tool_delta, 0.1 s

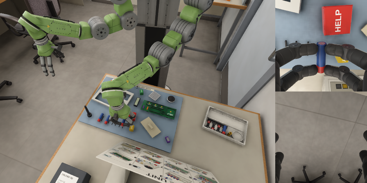R -471 633 671, 0 100 0, -8 0 -100, 126, tips 18 -74 147, 18 74 147, -18 74 147, -18 -74 147. L -73 734 362, 10 99 -3, 96 -11 -26, 8, tips 18 12 131, 18 -12 131, -18 -12 131, -18 12 131. Base. Camera 1579, 0 80 60, 100 0 0

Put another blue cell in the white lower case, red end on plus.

R500500500m500500500 L509534493499504473492t500495497i500509495m500509494r500491495 B500500500
